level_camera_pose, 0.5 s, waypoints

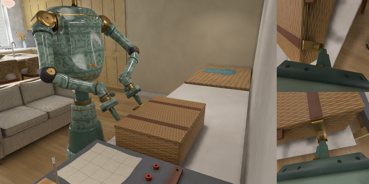R -132 504 1079, 52 80 -29, -49 0 -87, 0. L 7 503 1325, 53 80 -29, -70 60 39, 0. Base. Camera 1405, 0 30 95, 100 1 0
R467626520552580471451500413000 L502626581553580471430560539000 B500500500

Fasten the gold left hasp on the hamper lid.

R468629519559573466451499413000 L503628581561572467437569535000
